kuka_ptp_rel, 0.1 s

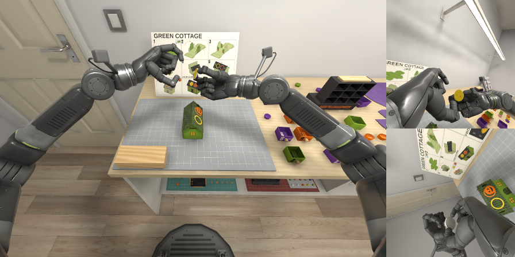R joints 64 42 -53 107 95 -32 121, 517 -2 271, 0 94 34, 64 26 -72, 18, tips 15 21 107, 18 63 108, 7 44 64, -10 42 57, -22 41 52. L joints 64 45 -49 108 92 -24 38, 514 29 284, -1 -94 -34, -86 18 -47, 29, tips 16 -17 107, 16 -77 107, 7 -43 75, -10 -40 66, -22 -40 59. Torso joints 257. Base. Head 0 45. Camera 109 0 493, 65 0 -76, 0 -100 0

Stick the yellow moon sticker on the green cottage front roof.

R: GRIP(2.6)
L: PTP_REL {A1 0.12, A2 -1.09, A3 -0.71, A4 -0.02, A5 -3.03, A6 0.32, A7 2.42}
L: GRIP(28.5)
